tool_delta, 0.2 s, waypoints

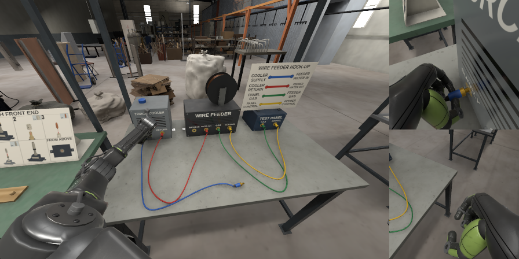R 454 348 110, -28 87 41, 94 16 29, 12, tips 17 27 106, 17 67 108, 6 43 74, -10 40 66, -21 39 60. L -310 556 630, 13 87 47, 98 -19 10, 3, tips 19 -34 106, 18 -58 107, 7 -45 63, -10 -43 56, -22 -42 51. Base. Camera 599, 0 61 79, 100 0 0

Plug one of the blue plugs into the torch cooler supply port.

R500500500i500500500m500500500r500500499l500500500 L503500501500500500497t502485492i504515491m500500500r500500500l500500500 B500500500
